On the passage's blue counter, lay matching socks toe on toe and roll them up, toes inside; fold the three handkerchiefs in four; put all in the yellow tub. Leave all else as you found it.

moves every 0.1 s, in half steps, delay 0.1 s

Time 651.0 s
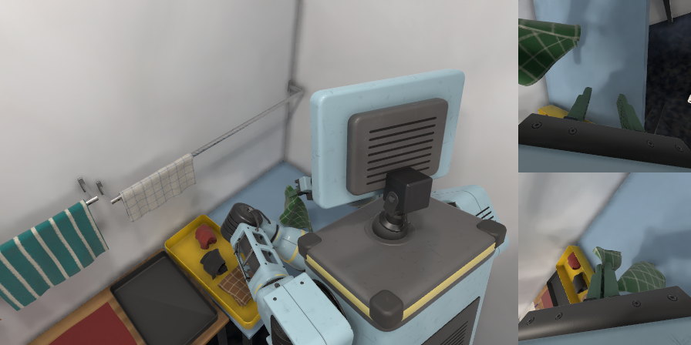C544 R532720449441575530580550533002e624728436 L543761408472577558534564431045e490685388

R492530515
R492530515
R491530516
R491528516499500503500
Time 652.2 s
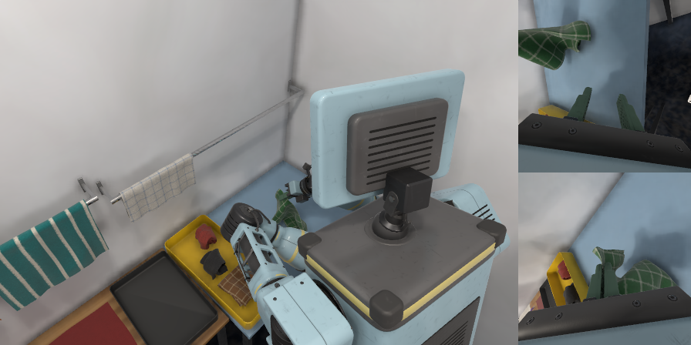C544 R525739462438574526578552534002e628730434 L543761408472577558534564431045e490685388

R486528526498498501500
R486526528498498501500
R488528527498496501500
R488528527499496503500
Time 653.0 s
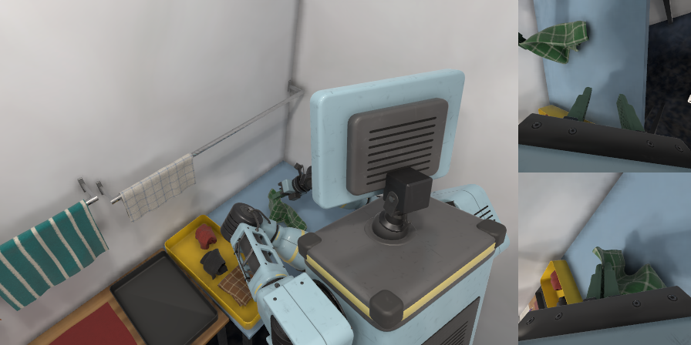C544 R520751474436574521576555535002e624730434 L543761408472577558534564431045e490685388

R489526523499496503500
R493526522
R492526520498496501500
R492526520499496503500
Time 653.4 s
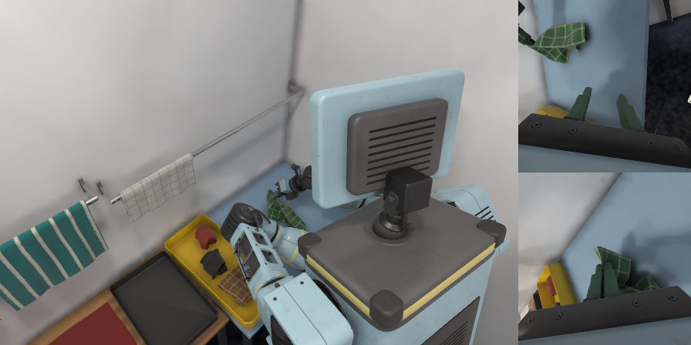C544 R518756478435574519574556536002e622729435 L543761408472577558534564431045e490685388

R490524520499496503500
R491524518
R491522518501496502500
R493524517501496502500
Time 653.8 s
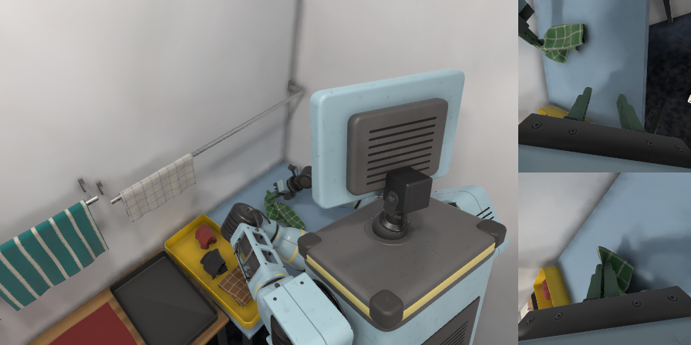C544 R515762483434573516573557538002e619728435 L543761408472577558534564431045e490685388

R493524517499496503500
R493524517
R495522516499498503500
R497512510501498502500
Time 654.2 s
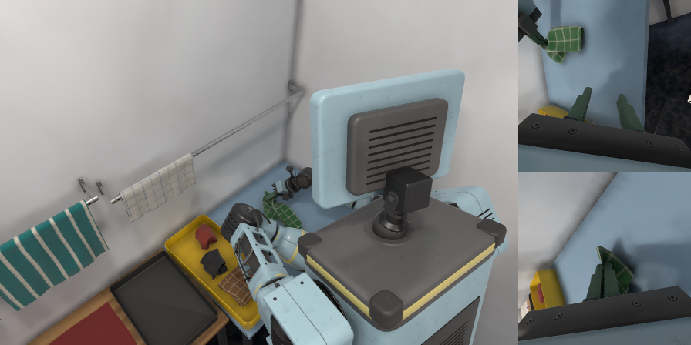C544 R514767486432572514571559540002e616727435 L543761408472577558534564431045e490685388

R499504503
hold
hold
hold
R501486496500504500500 L496494506506494494500
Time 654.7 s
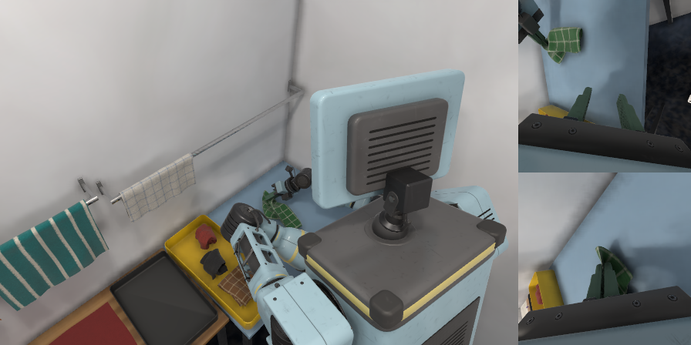C544 R514768487432572514570559540002e615727436 L543761408472577558534564431045e490685388

R504470492500508500500 L489488510514490487500
R503462490500510500500 L485484511518486485500e478498491
R503462490500510500500 L486484513518486485497e480498492
R504462492502510499500 L486484513516486484500e478500491
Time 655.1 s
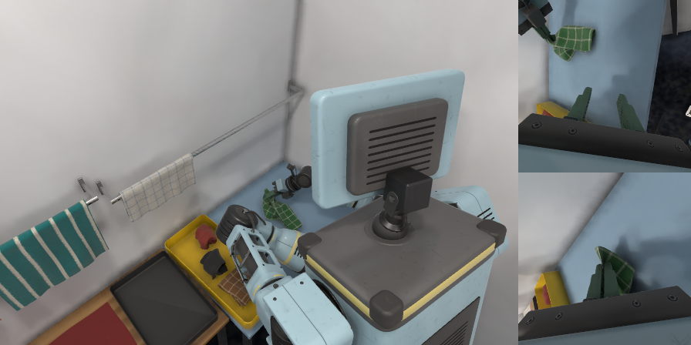C544 R514762485432572518572559536002e617727436 L541759410474573563545567441043e487686387

R504464492502510499500 L486486513516486484500
R501460491500510500500e501504496 L486484513518486485500
R501460491500510500500 L486484513518488485500
R499460492500510500500 L486484513518488483500
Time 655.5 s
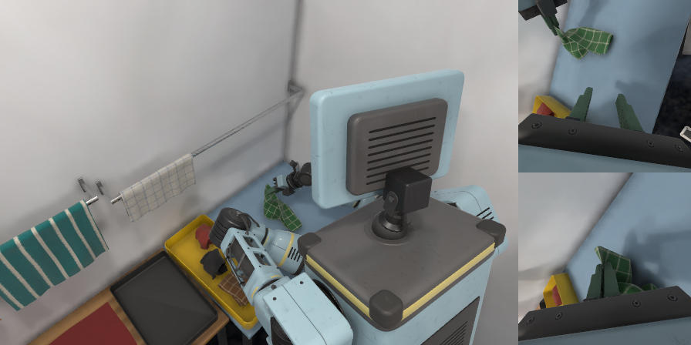C544 R515753484434572523575559531002e618728435 L538755413475567569558568455042e482686384

R499462492500510500500 L488484515518486483500
R499458492501510502500 L488484515518486485500
R499458492501512502500 L486484515516486486497
R500458494503512501500 L486484515516486486497
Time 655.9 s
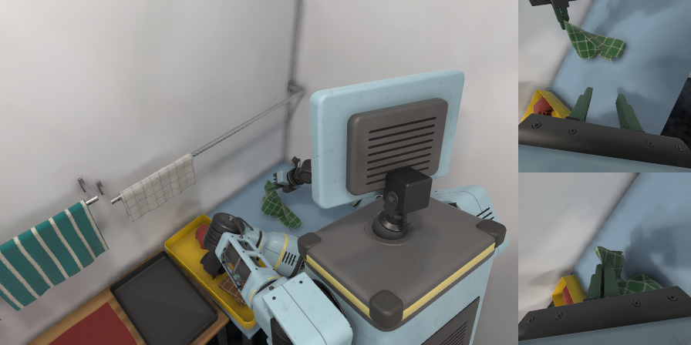C544 R515745482436571528576559526002e618728435 L535752416475561575569565470042e478688382

R499458492502512499500 L486484515518488483500
R499458492500512500500 L486484515517488482500e483502487
R497458492501512502500 L486482515518488479500e483500487
R500460494501514502500 L491482516518490479500
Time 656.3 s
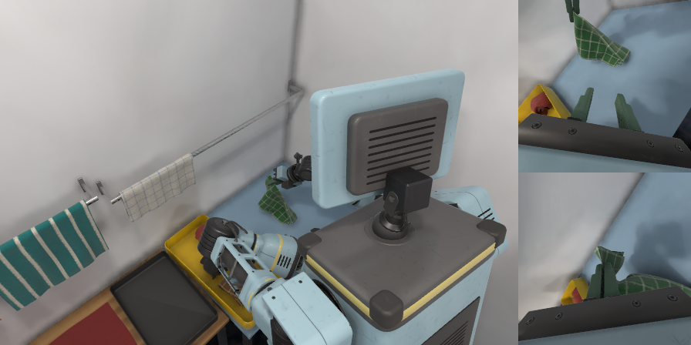C544 R515736480438570534578559519002e616727436 L531748419475554580580559485039e474689379

R499460492500514500500 L491484518516490480500
R497456492500512500500 L492482520518490479500
R497456492500512500500 L491482522518490479500
R500456494501514502500e477494499 L493482523518490479500
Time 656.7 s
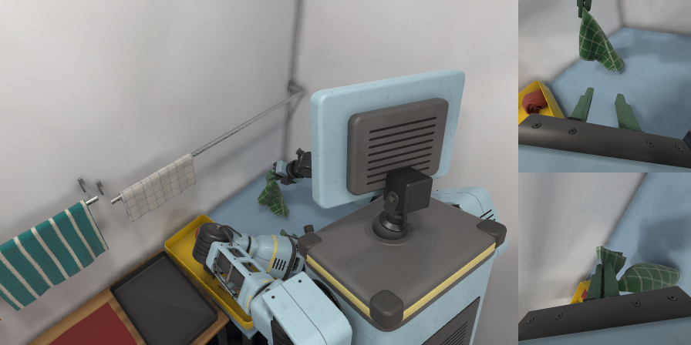C544 R515728479441570540579560512002e613725437 L530745423476548584588548497039e471691375

R497454492503514501500 L495482523518490477500
R497456492502512499500 L495482523518490477500e496508493
R498454494500512500500 L496482525516490480497
R498456494501512502500 L497482528516490480497
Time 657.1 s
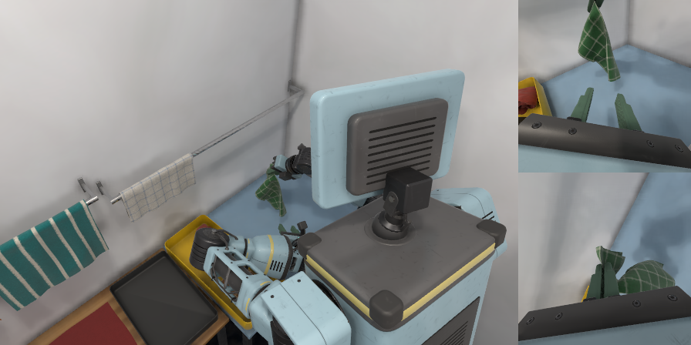C544 R514718477444569546580560505002e608723437 L528741427477541588594533509039e469693373

R498454494501514502500 L497482528518488479500
R496454493500514500500 L498480526518488479500
R495452491502512499500 L498480526518490479500e504510499
R496454493503512501500 L499480528518490477500e504508499
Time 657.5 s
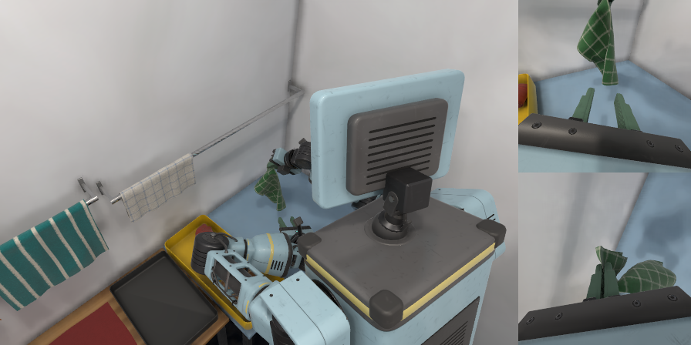C544 R514707475449569552579561497002e602719439 L528737434475532591597514522036e469697372

R496456495501512502500 L501482527516492480500e506510500
R499472496 L499488517511494488500
hold
R500500500
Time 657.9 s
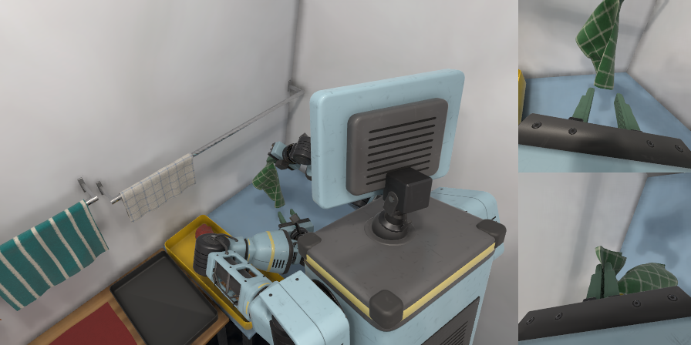C544 R513700474452568555578562492002e596714440 L527734439473526593596500528036e470698372

hold
hold
hold
hold
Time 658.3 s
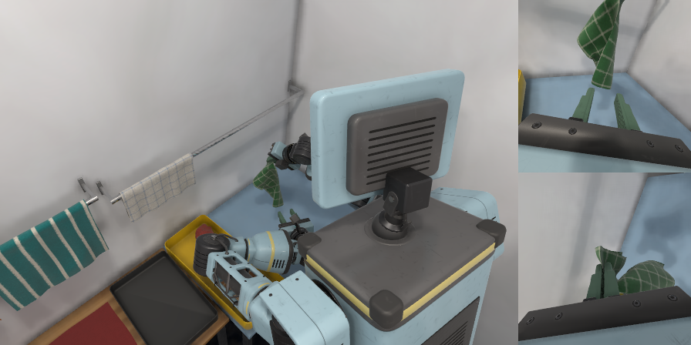C544 R513700474452568555578562492002e596714440 L527734438473526593596500528036e470698372

hold
hold
hold
hold
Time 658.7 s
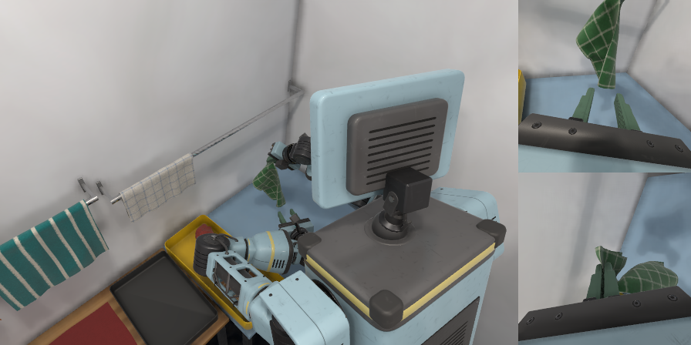C544 R513700474452568555578562492002e596714440 L527734438473526593596500528036e470698372

hold
hold
hold
hold
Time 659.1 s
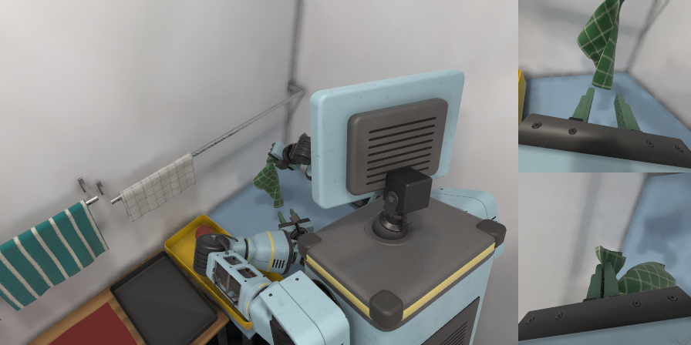C544 R513700474452568555578562492002e597714440 L527734438473526593596500528036e470698372

hold
hold
hold
hold
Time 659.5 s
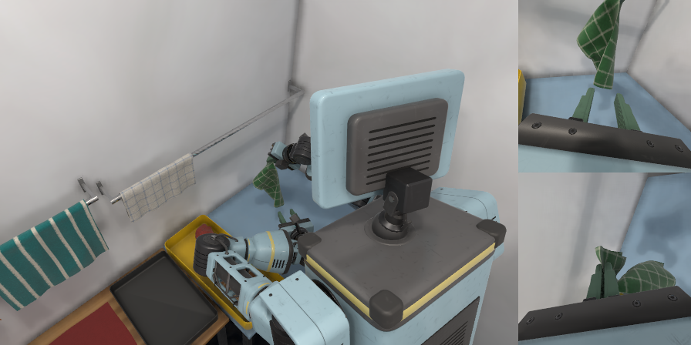C544 R513700474452568555578562492002e597714440 L527734438473526593596500528036e470698372

hold
hold
hold
hold
hold
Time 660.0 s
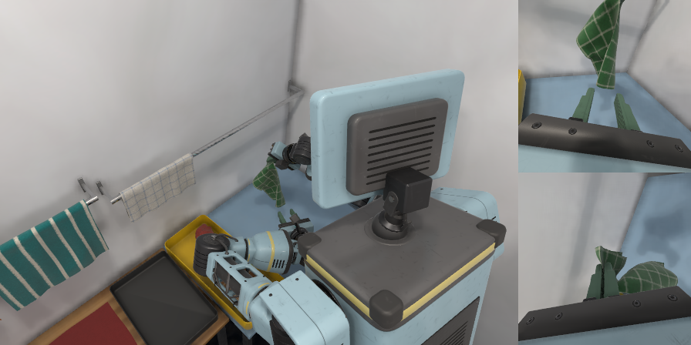C544 R513700474452568555578562492002e597714440 L527734438473526593596500528036e470698372

hold
hold
hold
hold
R498500501500494500500 L494504496500508500500
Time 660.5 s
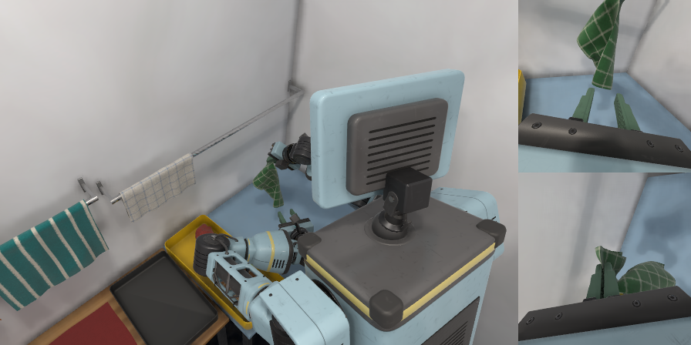C544 R513700474452568555578562492002e597714440 L527734438473526593596500528036e470698372

R496500499500486500500 L489508491500516500500
R496502499500482500500 L486508490500518500500
R496502499500482500500 L487504494500518500500
R498500501500482500500 L489504498500520500500
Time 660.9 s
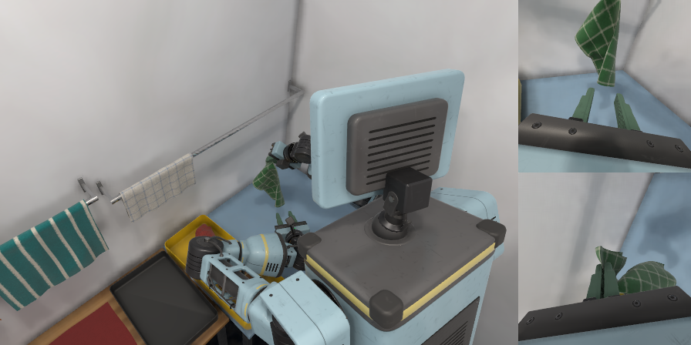C544 R512700474448568551579562499002e598714440 L526735437482526595598500519036e465697368

R498500501500482500500 L491502499500520500500e470474479
R496502499498482501500 L492502501500518500500e475472481
R496502499498482501500 L494500502499518498500e476476481
R496500499501480502500 L494500506499518498500
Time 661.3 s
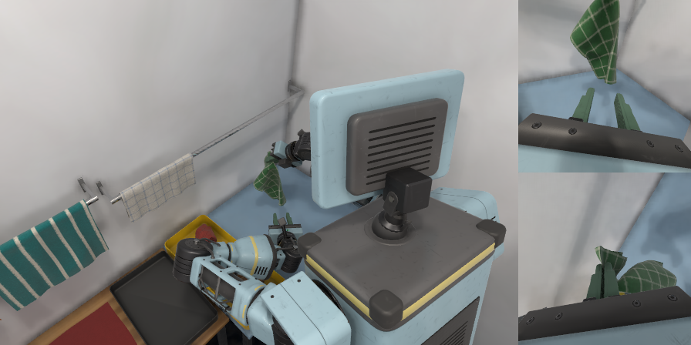C544 R512700474442568545578562508002e601714441 L524735437493526596600500507036e458692363

R496504499500480500500 L496500508500518500500
R496500499500482500500 L496496512500518500500
R496500499500482500500 L497494516500518500500
R496500499500482500500 L498492520500518500500e489474493
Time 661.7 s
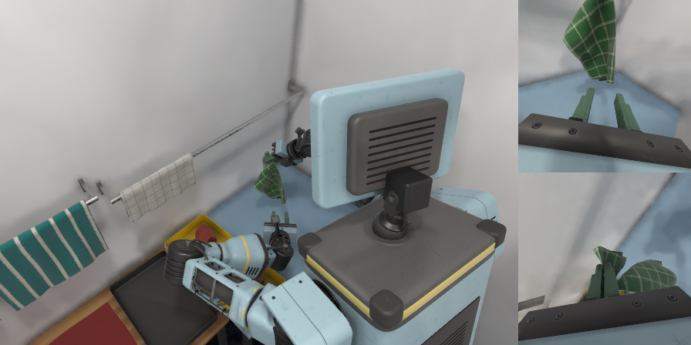C544 R511700474436568536576562519002e603714443 L523735438506526596600500493036e454687359

R496500501500482500500 L499490522500518500500e490472497
R498502501500482500500 L499490523500518500500e492476496
R496502499500482500500 L501488527500518500500
R496500499500482500500 L502484531500518500500
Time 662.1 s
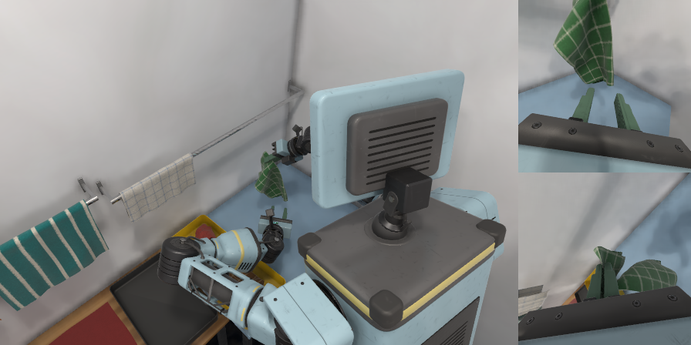C544 R510701474432568526573562530002e604713444 L522733443521526594598500479036e452682358

R496502499498482501500 L504486530500516500500
L503492520500510500500
hold
hold
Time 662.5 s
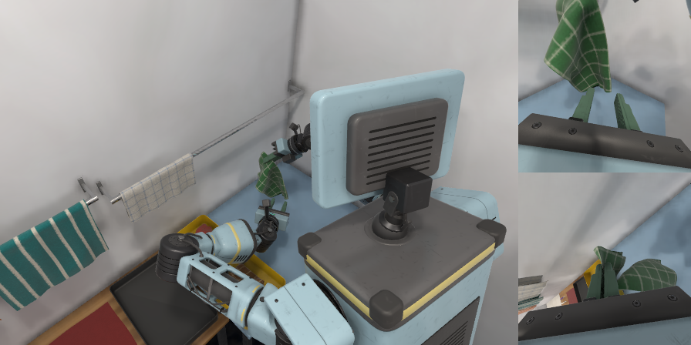C544 R509701474429568518569562538002e605712444 L523731449531526592595500468036e451679358

hold
hold
hold
hold
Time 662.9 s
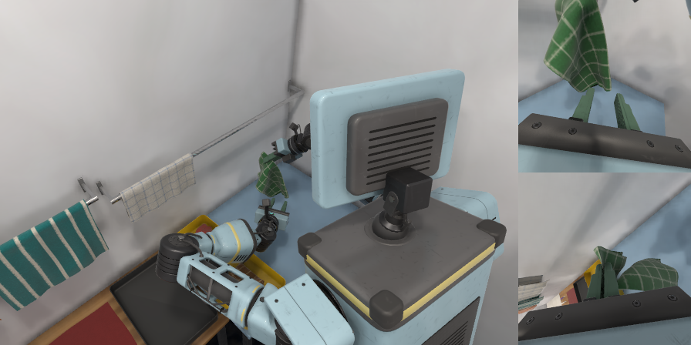C544 R509701474429568518569562538002e605712444 L523731449531526591595500468036e451679358

hold
hold
hold
hold
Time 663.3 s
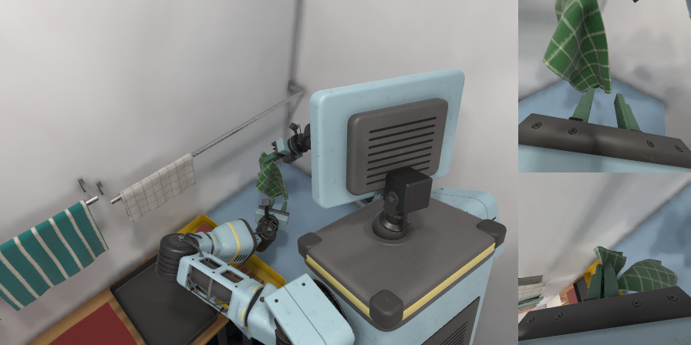C544 R509701474429568518569562538002e605712444 L523731449531526591595500468036e451679358

hold
hold
hold
hold
